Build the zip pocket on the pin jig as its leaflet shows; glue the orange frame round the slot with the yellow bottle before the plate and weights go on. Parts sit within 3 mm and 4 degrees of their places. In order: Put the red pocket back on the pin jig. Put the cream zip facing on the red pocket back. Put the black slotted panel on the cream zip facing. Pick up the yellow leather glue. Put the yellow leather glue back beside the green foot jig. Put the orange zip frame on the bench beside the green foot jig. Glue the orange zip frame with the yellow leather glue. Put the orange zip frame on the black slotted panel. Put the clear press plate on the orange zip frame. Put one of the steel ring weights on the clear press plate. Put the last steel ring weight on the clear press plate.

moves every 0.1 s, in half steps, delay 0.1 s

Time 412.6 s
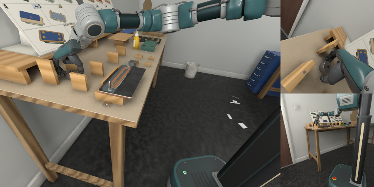C536 R437567367500598520400500499048t515515624i523578626m507578626r490541566l479539560e531517403

Rt500504499i500499499m500498499r500500499l500500499
Rt501511498i500496499m499496498r500500497l500500497
Rt501518496i499490498m499490497
Rt501516497r500500497l501500497
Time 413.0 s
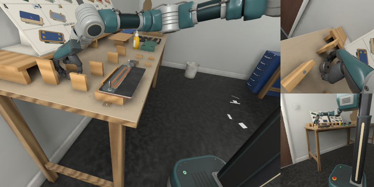C536 R437567367500598520400500499038t515521624i524574625m506574625r490541564l479539558e531517403

Rr500500497l501501497
Rm500491498
Rt501516497r500500497l500500498
Rr500500497l500500498
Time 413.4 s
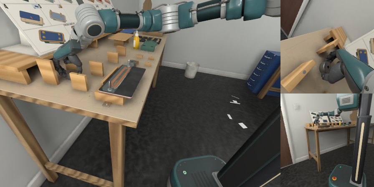C536 R437567367500598520400500499037t515521624i523573625m506573625r491541561l479540555e531517403

hold
R502492498
R503476497r499501498l500501499
R511450493e498476511
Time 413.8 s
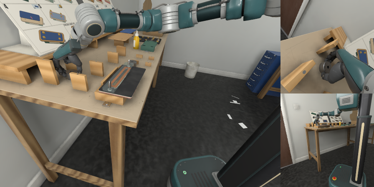C536 R437567367500598520400500499036t515521624i523573625m506573625r491540558l479540553e531517403

R528428486e502468520
R546418475t500516497r500501499l500501499
R566426463
R578440456
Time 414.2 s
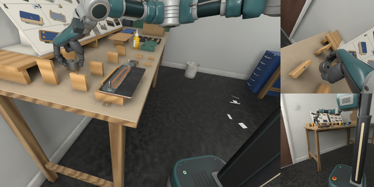C536 R443553363499598520400499499037t515521624i523573625m506573625r490542556l478541551e531512406

R586454452500500500500
R589464449
R593474449
R593486449e503498505
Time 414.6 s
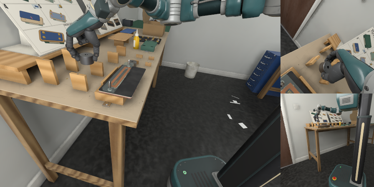C536 R461544354499598520400499499037t515521624i523573625m506573625r490542556l478542551e534510410

R591498449e500502500
R576506456e499508496
R554516467500500500500e499510496
R529516481e500506498
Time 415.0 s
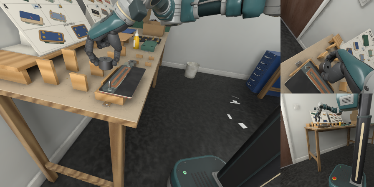C536 R477544344499598521400499499037t515521624i523573625m506573625r490542556l478542551e534511410

R513508493e500504500
hold
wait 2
R502500498
hold
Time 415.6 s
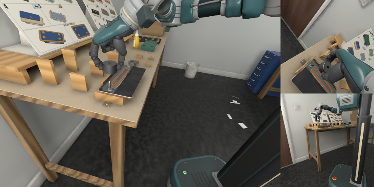C536 R480545343499598521400499499037t515521624i523573625m506573625r490542556l478542551e534512410

hold
Rt499516496m501492498r500501499
R503498495
R504502481500500498500
R504508464502500498500
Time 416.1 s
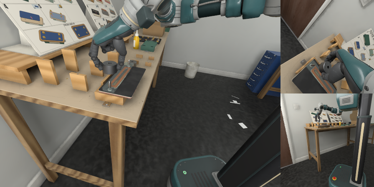C536 R480546343499598521400499499037t514521624i523573625m507573626r490543556l478542551e534512410

R505514456
R506520462502500498500
R505524476
R502528491
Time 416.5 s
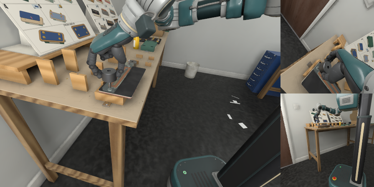C536 R480549335501598521400502499037t514521624i524573625m507573626r490543556l478542551e530515403

R502526500
R502524500t502516496
R502514498
hold
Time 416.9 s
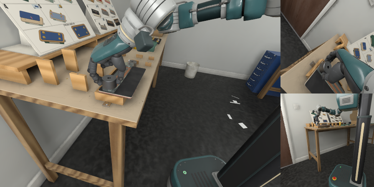C536 R480554335501598521400502499037t514521624i524573625m507573626r490543556l478542551e531517403

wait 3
Rt501512498i499494499m500493498
Rt500504500i500498500m500498500
R502496500t500499500i500501500m500501500
R502494500t500499500
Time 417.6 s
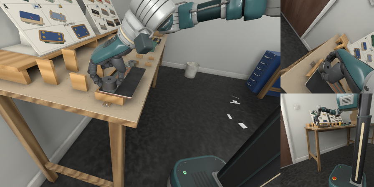C536 R480555335501598521400502499038t514520624i524573625m507574626r490543556l478542551e531518403

R504480501t500499500i500502500m500502500
R506466509t500498500i500503500m500503500
R512464546498504500500t500494500i500506500m500506500r500499501l500499501
R520474588496508501500t501492500i500508500m500508500r500499502e548470577
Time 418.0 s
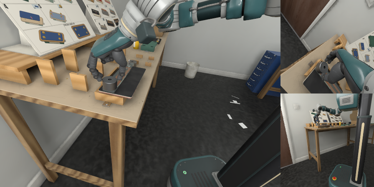C536 R481550336501598521400501499043t514518624i524576625m507577626r490543556l478542551e531516403

R529490621492512502500r500500505l501498505e578464603
R531504632490514502500r500499504l501499504
R532514636488514501500r500499507l501498504
R532516636486516501500m499500499l500499504
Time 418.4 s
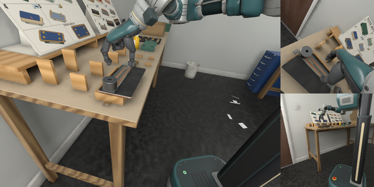C536 R486548361501599515400500507057t515511624i524583625m507584626r490541560l479540555e546510423

R532518636486516503500r500499504l500500504
R534520636488516503500
R533520628488516503500r500500501
R528516615490514502500
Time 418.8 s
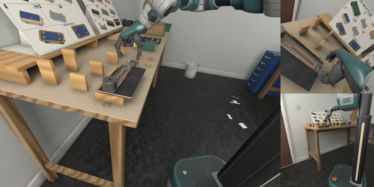C536 R493552389501600506402500519058t515510624i524583625m506584625r490540565l479539559e572496440

R521510587492510502500
R515506556494506501500
R508504527
R502502508500502500500
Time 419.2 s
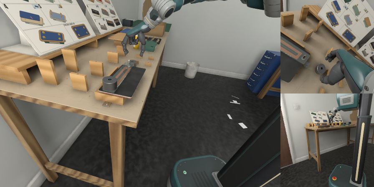C536 R496553405500600500403500525058t515510624i524583625m506584625r490540566l479539560e587483443

hold
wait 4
R502502498
R501502496
hold
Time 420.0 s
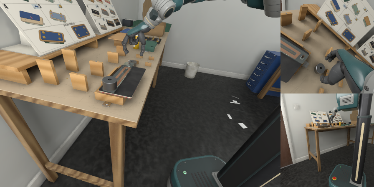C536 R496553406500600500403500526058t515510624i524583625m506584625r490540566l479539560e587482443

hold
hold
R498518498
R496534499
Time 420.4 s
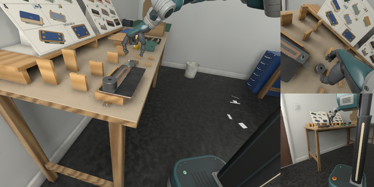C536 R496554405500600500403500526058t515510624i524583625m506584625r490540566l479539560e587483443

R496546499
R498550498
R500546498498498500500
R500536500
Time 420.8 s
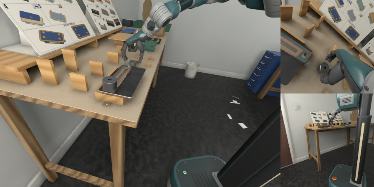C536 R495563405500600500403500525058t515510624i524583625m506584625r490540566l479539560e584486443

R502520500
R502508498
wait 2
Rt500506500i500494500m500495500
Rt500511500i500489500m500489500
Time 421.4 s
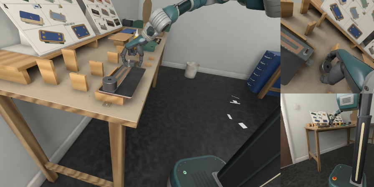C536 R495567405500600499403500525058t515510624i524583625m506584625r490540566l479539560e583487443

Rt500512500i500488500m500488500
Rt500501500i500499500m501500500
Rt500505499i500498500m500499500r500500499l500500499
Rt501512498i499496499m500496499r500500497l501500497
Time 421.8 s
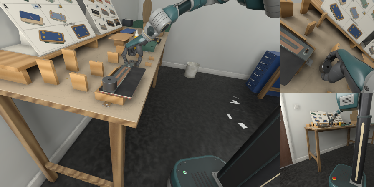C536 R495567406500600499403500525039t515519625i524573625m506574625r490540566l479539560e583487443

Rt501518496i499491498m500491498
Rm500492498r500500497
Rt501516497i499491499m500491498r500500497l501500498
Rl500500498
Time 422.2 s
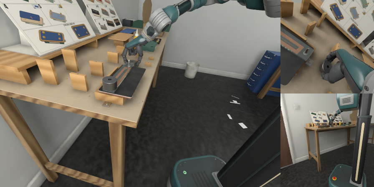C536 R495567406500600499403500525036t515522624i524573625m506574625r490540562l479539557e583487443

Rr500500497l500500498
Rt501516496i499491498r500500497l500500498
hold
R501494496r499501498l500501498
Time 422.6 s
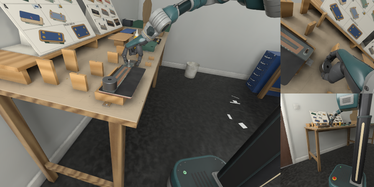C536 R495567406500600499403500525036t515522624i524572625m506573625r491540559l479539554e583487443

R501480494
R496458482
R494440464i499492498r500501499l500501498
R493430448
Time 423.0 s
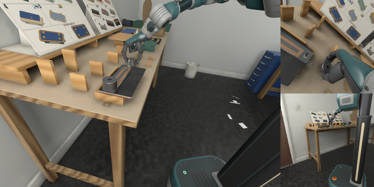C536 R494561403500600499403500525036t515521624i524572625m506573625r490541557l478541552e583486443

R491428443
R491438449r500501499
R494456462
R497474478
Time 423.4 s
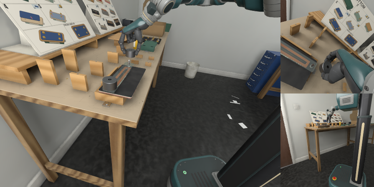C536 R493548393500600499403500525036t515521624i524572625m506573625r490542556l478541551e579489442

R500488490
hold
hold
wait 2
R501500485
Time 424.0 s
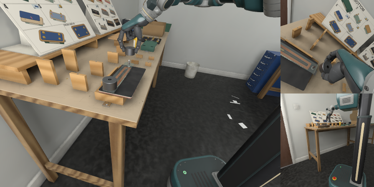C536 R492546391500600499403500525036t515521624i524572625m506573625r490542556l478541551e577491442

R502500471502500500500
R501502457
R500506455504500501500
R501512467
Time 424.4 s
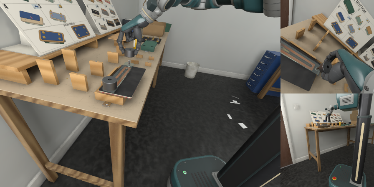C536 R492546385500600500403500525036t515521624i524572625m506573625r490542556l478541551e574494440

R502518483502500500500
R501522496
R502524498e498496500
R502522500
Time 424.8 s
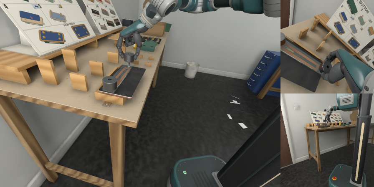C536 R492550382500600501403500525036t515521624i524572625m506573625r490542556l478541551e570498439

R502518500
R503512497
hold
hold
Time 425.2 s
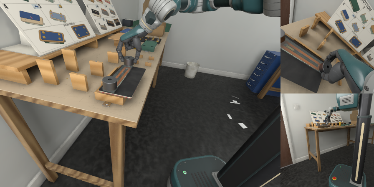C536 R492554382500600501403500525036t515522624i524572625m506573625r490542556l478541551e570498439

R502500498t502513497i499494499m500494498r500501500
R502498498t501504500i500498500m500498500r500501500
Rt500499500i500501500m500501500r500499500
R502494498t500499500i500501500m500501500r500499500
R502480498t500499500i500502500m500502500
R504462501t500498500i500503500m500502500
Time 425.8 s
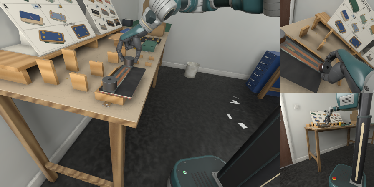C536 R492553382500600501403500525040t515519624i524573625m506575625r490542556l478541551e569497439

R512438510t500494500i500506500m500505500r500500501l500499501
R524420523t500491500i500509500m500508500r500498503l501498503
R542420542m500506500r500499506l501498505
R556430557
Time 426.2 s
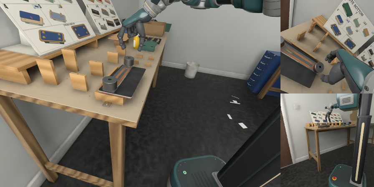C536 R495539385500600501403500525053t515513624i524581625m506582626r490541558l479540553e573493440

R563440562r500500503
R560444558r500500502l500501503
R547458545r500500502
R531470530l500500503
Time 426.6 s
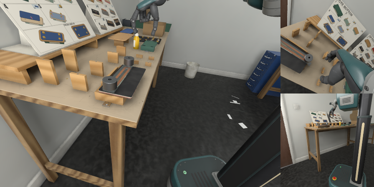C536 R507526398500600502403499525058t514510624i524583625m507583626r490541563l479539557e593480444

R516488515r500500502
R505496505
Rr500500502
hold
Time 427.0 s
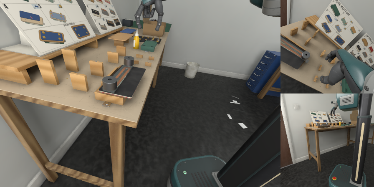C536 R510524401500600502403500525058t514510624i524583625m506583626r490541565l479539559e601476443

hold
R499504515t501503500i500497500m500497500
R497506533i500499500m500498500e520498498
R493508563500494500500t501507500i500496500m500496499r500500498l500500499
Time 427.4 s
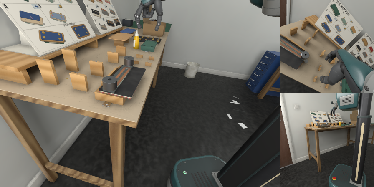C536 R509524403500600502403500525056t515511624i524582625m506582626r490541566l479539559e602476443

R490510584500486500500t500501500i500499500m500499500r500499500l500500501
R490512601500480500500t500504500i500497500m500497500l501500500
R490512605500474498500t499500500i500499500m500499500r500500501l500500501
R489512605500472500500e514506499
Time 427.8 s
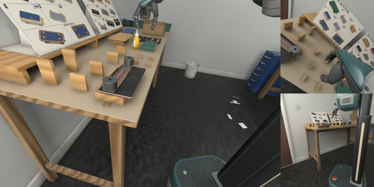C536 R507526421500600501401500514049t515515624i524579625m506579625r490540566l479539559e609473442

R489512605500472500500t500499500m500501500e503520503
R489512605500472500500
R489512605500472500500
R488512603500470500500
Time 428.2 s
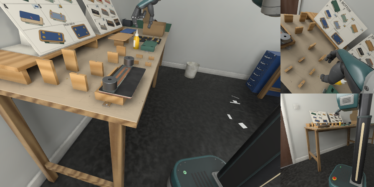C536 R505528443500600500400500494049t515515624i524579625m506579625r490540566l478539560e611476442

R488512603500470500500
R487512605502472500500
R489512605502472500500
R489510599502474500500
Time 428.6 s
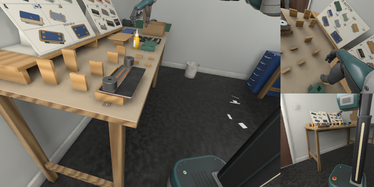C536 R502530465500600500403500474049t515515624i524579625m506579625r490540566l478539560e601482444

R489508590500476500500
R491506572500482500500
R495506552502486500500
R500502529
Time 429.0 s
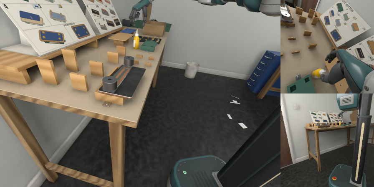C536 R500532483500600499409499460049t515515624i524579625m506579625r490540566l478539560e583488443

R502502510502498500500
hold
hold
hold
R498516500
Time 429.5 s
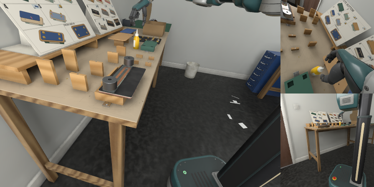C536 R499532485500600500409500458049t515515624i524579625m506579625r490540566l478539560e576490441

R496532501t500505500i500498500m500498500r500500499l501500499
R494540499500498500500t500502500r499500500l501500500
R498540498t500503500
R500538498t500508499i500495499m500496499r500500498l500500499
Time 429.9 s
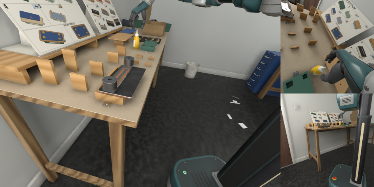C536 R499537486500600500410500457046t515517625i524578625m506578625r490540566l479539559e574491441

R502534498t499500500i500499500m500499500r501500500l500499500
R502530498t500498500r500500501l500499500
R503528497r500500501l500500501
R503518497
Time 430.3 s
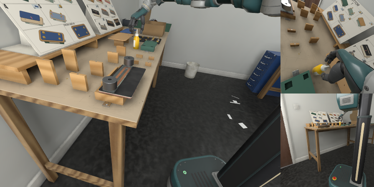C536 R498544486500600500410500457042t515519624i524576625m506576625r490540566l479538559e573492440

hold
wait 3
Rt500503500i500497500m500497500
Rt500509500i500491500m500492500
Rt500512500i500488500m500488500
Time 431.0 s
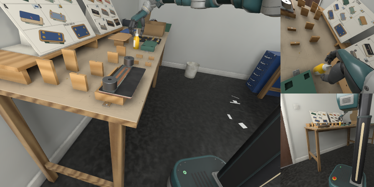C536 R498547486500600500410500457043t515517624i524576625m506576625r490540566l479539560e573493440

Rt500512500i500488500m500488500
Rt500502500i500498500m500499500l500500499
Rt500507498i499496499m500497499r500500498l500500498
Rt501511497i499495498m500495498r500500497l501500497
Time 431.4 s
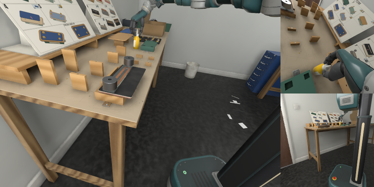C536 R498547486500600500410500457020t515529625i524564626m506564626r490540566l479539560e573493440

Rt501513497i499493498m500493498r500500497
Rt501511497r500500497l501501497
Ri499494499m499494498r500500497
Rr500500497l501500498
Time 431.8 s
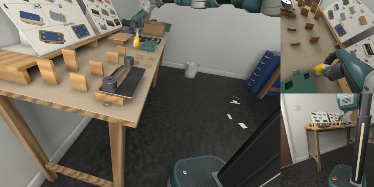C536 R498547486500600500410500457017t515531624i524563625m507564625r490540563l479539557e573493440

Rr500500497l500500498
Ri499494498l500500498
Rr500501497l500500498
R502492498
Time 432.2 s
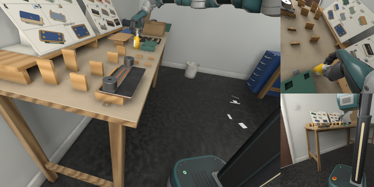C536 R498547486500600500410500457017t515531624i523563625m506564625r490540559l479540554e573493440

R502484498500502500500l500501498
R502486498500510500500
R502492498500520502500r499501499
R502496498500530502500
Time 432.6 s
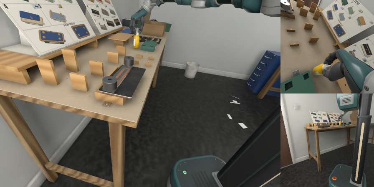C536 R498545486500600500409500459017t515531624i523562625m506563625r491541557l479540552e574492441

R502498498502536500500
R501498496502540500500r500502499l500501500
R502498498500540500500
R502498498500540502500
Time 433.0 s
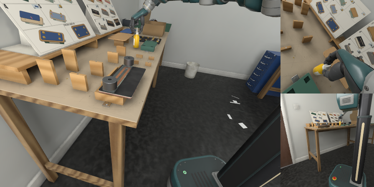C536 R498544486500600500402501483017t515531624i523562625m506563625r490542556l478541551e584487443

R502500498500540502500
R502500498500540502500e527488502
R500500498500540500500
R500500498500540500500
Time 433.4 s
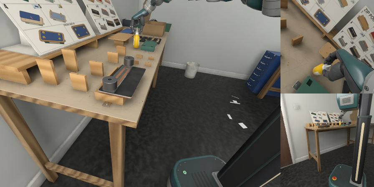C536 R498544486500600500401500511017t515531624i523562625m506563625r490543556l478542551e591484444

R500500498502540500500
R502500498502540500500
R502498498500540500500
R500500498500540502500
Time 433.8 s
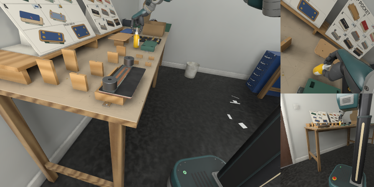C536 R498544486500600500408500539017t515531624i523562625m506563625r490543556l478542551e593481444

R500500500500540502500
R500500498500540500500
R502498498500540500500t500511497
R502500498500540500500
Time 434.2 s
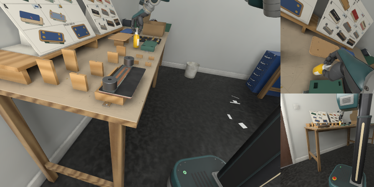C536 R497544486500600500422500563017t515531624i523562625m506563625r490543556l478542551e593479443

R500500498500542500500
R499500496500540500500
R500500498502540500500
R500498500502540500500
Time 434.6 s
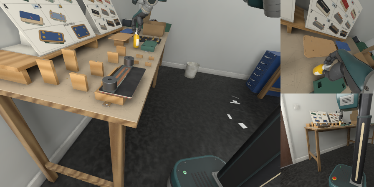C536 R497544486500600500443500582017t515531624i523562625m506563625r490543556l478542551e590480443

R500500498500540500500
R502498498500540500500
R501500496500540500500
R499500496502540500500
